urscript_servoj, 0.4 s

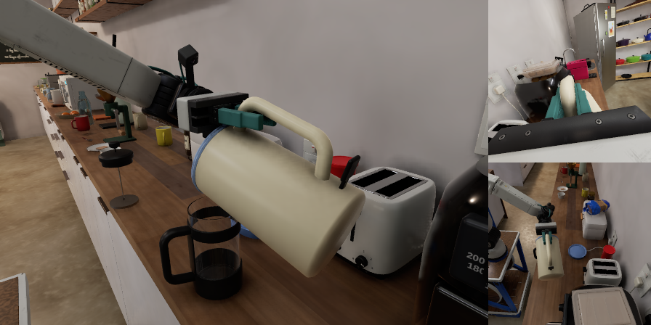R joints 1 -1 123 -96 78 -57, 700 -257 349, 21 -98 -3, -98 -21 0, 20. Camera 439 -586 436, 54 77 -34, 81 -58 -2
servoj([0.0214, -0.0198, 2.1521, -1.6680, 1.3602, -1.0025])
rq_move(209)

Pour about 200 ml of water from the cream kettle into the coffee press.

servoj([0.0249, -0.0069, 2.1652, -1.7257, 1.3936, -0.9689])
rq_move(253)
